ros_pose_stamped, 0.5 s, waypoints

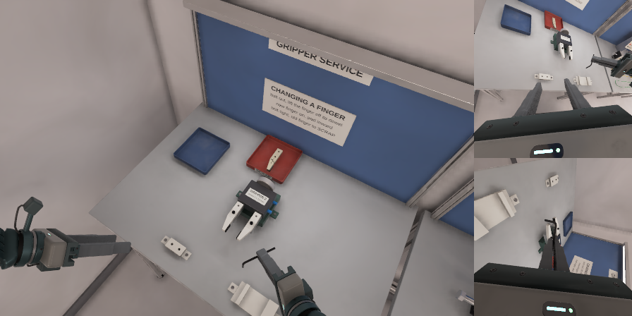R 628 -138 136, 69 53 -49, 39 31 87, 4. L 558 206 205, 43 -56 -71, -25 -83 50, 60. Base. Camera 378 -134 906, 57 14 -81, 22 -97 -1
right_pose: {position: {x: 0.6278, y: -0.1379, z: 0.1357}, orientation: {x: 0.379, y: 0.776, z: 0.450, w: 0.225}}
right_gripper: {position: 0.0041}
left_pose: {position: {x: 0.5577, y: 0.2063, z: 0.2046}, orientation: {x: 0.923, y: -0.060, z: 0.251, w: 0.287}}
left_gripper: {position: 0.0597}
base: {forward: 0.0000, left: 0.0000, turn_left: 0.000}

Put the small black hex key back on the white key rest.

right_pose: {position: {x: 0.6122, y: -0.1317, z: 0.1191}, orientation: {x: 0.193, y: 0.879, z: 0.294, w: 0.323}}
right_gripper: {position: 0.0000}
left_pose: {position: {x: 0.5578, y: 0.2062, z: 0.2045}, orientation: {x: 0.923, y: -0.060, z: 0.251, w: 0.287}}
base: {forward: -0.0001, left: 0.0000, turn_left: 0.000}
